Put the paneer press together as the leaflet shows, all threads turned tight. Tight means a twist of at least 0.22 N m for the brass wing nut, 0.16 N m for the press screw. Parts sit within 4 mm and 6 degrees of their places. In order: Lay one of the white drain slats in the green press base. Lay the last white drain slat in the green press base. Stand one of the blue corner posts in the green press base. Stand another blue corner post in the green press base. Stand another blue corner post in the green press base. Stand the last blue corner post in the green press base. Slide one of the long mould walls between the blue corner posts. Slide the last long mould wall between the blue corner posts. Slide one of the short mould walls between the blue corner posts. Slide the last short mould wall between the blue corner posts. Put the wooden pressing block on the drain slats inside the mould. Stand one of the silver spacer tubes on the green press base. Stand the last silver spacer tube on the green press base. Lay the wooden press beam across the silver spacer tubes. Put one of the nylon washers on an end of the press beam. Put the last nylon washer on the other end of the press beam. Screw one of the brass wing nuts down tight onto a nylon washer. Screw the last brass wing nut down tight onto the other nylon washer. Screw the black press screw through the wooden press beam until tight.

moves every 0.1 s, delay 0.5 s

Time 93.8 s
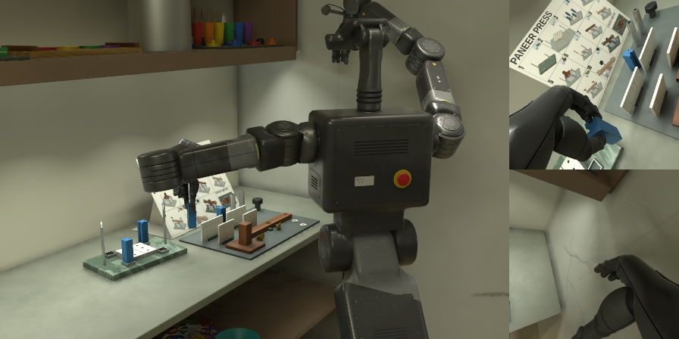C514 R576526765500600500481500598096t515488623i521606624m504606625r487607622l472604602e633521700 L447635680500600500533500406018t515470624i523436625m506436625r489458556l478458551e446580579

L497509498
Lt500480494r500499500
hold
hold
hold
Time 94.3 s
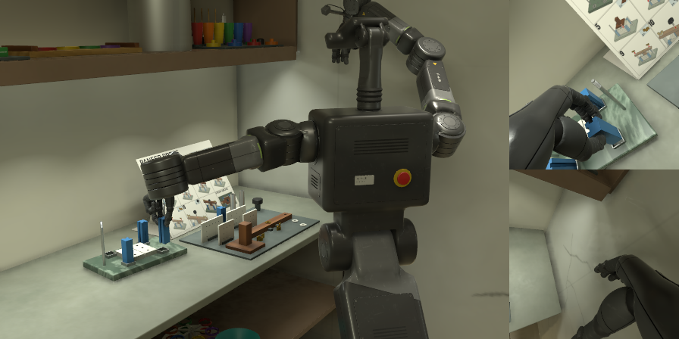C514 R576526765500600500481500598096t515488623i521606624m504606625r487607622l472604602e633521700 L429644670500600500572500431018t515470624i523436625m506436625r489458556l478458551e449582574

hold
hold
L501498501
hold
hold
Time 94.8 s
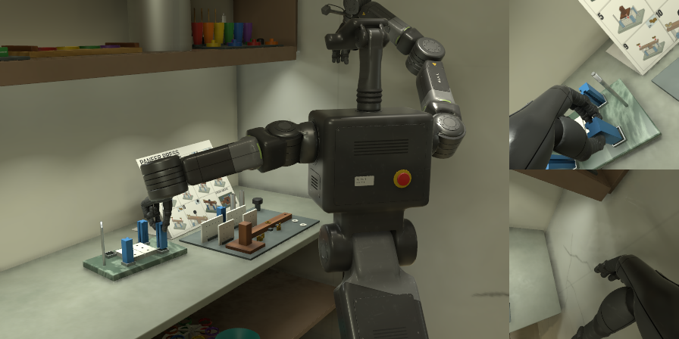C514 R577526765500600500481500598096t515488623i521606624m504606625r487607622l472604602e633521700 L428646669500600500574500433019t514470624i523436625m506436625r490457556l478458551e448583575

hold
L501499500501500500500
L501500500502499500500
L501502499t503480493i500510497
L501504500
L501505500
L501505500
L501505500
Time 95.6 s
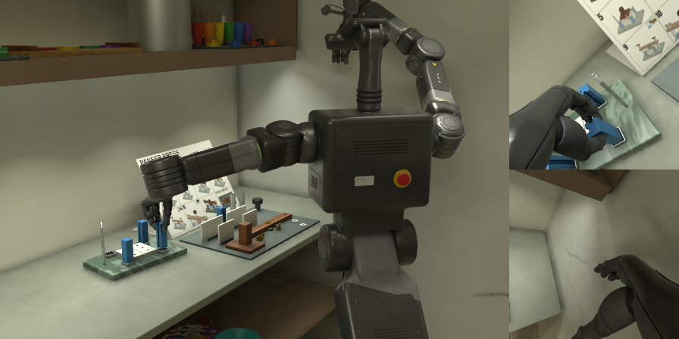C514 R577526765500600500481500598096t515488623i521606624m504606625r487607622l472604602e633521700 L428646669500600500574500433019t513470624i523436625m506436625r490457556l478458551e448583575

L501507499
L501499500
hold
hold
hold
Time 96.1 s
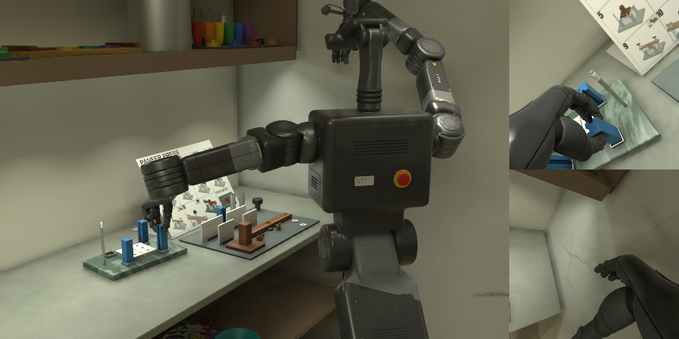C514 R577526765500600500481500598096t515488623i521606624m504606625r487607622l472604602e633521700 L428648669500600502574501433018t514470624i524437625m506436625r490457556l478458551e448583575

hold
hold
L501495500
L501491500
hold
